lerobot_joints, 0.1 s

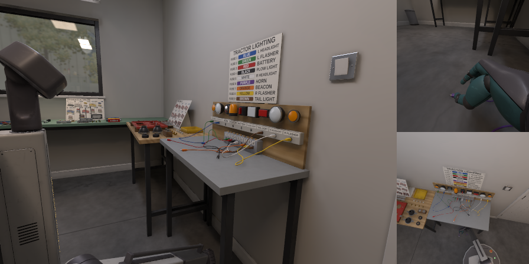R joints -21 60 201 55 -78 -70, 486 349 113, -59 14 -79, 16 99 6, 10, tips 15 27 122, 15 68 123, 7 36 87, -9 31 78, -18 33 70. Torso joints 100. Base. Camera 29 -493 1074, 56 81 -17, 82 -57 2
{"j1.pos": -20.8, "j2.pos": 59.6, "j3.pos": 200.9, "j4.pos": 54.6, "j5.pos": -77.5, "j6.pos": -69.8, "grip.pos": 11, "thumb_x.pos": 15.0, "thumb_y.pos": 26.8, "thumb_z.pos": 122.2, "index_x.pos": 14.9, "index_y.pos": 68.2, "index_z.pos": 122.8, "middle_x.pos": 6.7, "middle_y.pos": 36.4, "middle_z.pos": 87.0, "ring_x.pos": -9.0, "ring_y.pos": 31.4, "ring_z.pos": 78.2, "little_x.pos": -18.4, "little_y.pos": 32.6, "little_z.pos": 69.9, "t1.pos": 100.3, "forward.pos": 0.0, "left.pos": 0.0, "turn_left.pos": 0.0}

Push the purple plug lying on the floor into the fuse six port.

{"j1.pos": -21.3, "j2.pos": 58.3, "j3.pos": 227.9, "j4.pos": 54.1, "j5.pos": -78.4, "j6.pos": -71.6, "grip.pos": 11, "thumb_x.pos": 15.1, "thumb_y.pos": 26.9, "thumb_z.pos": 122.2, "index_x.pos": 14.8, "index_y.pos": 68.4, "index_z.pos": 122.8, "middle_x.pos": 6.7, "middle_y.pos": 36.4, "middle_z.pos": 87.1, "ring_x.pos": -9.1, "ring_y.pos": 31.1, "ring_z.pos": 77.2, "little_x.pos": -17.7, "little_y.pos": 32.4, "little_z.pos": 70.9, "t1.pos": 100.3, "forward.pos": 0.0, "left.pos": 0.0, "turn_left.pos": 0.0}
